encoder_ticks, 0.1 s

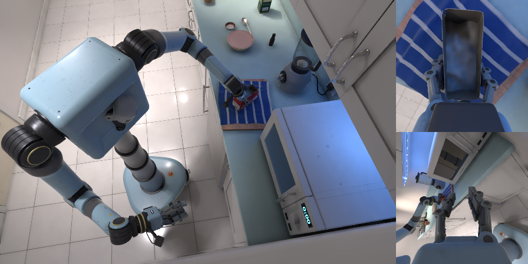R joints 2 9 121 -118 74 13, 454 -89 244, 48 80 -37, 29 -54 -79, 30. L joints -18 57 104 27 -76 91, 338 584 53, 17 41 -90, 96 -29 5, 65. Torso joints 629. Camera 592 -163 1147, -28 36 -89, 81 59 -2
2069,2148,3426,701,2894,2200,30,1846,2691,3226,2356,1184,3083,65,629

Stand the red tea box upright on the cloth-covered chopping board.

2069,2149,3426,702,2893,2200,30,1845,2688,3224,2352,1187,3079,63,629
